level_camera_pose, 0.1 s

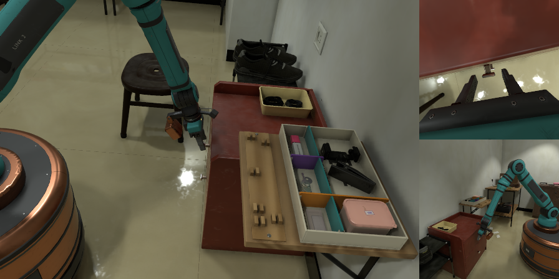R 40 848 1025, 34 94 -1, -3 0 -100, 55. Base. Camera 1209, 5 63 78, 100 -8 0
R510712506534594499497500400055 B500500500

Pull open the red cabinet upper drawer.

R511716506534594499497500400055
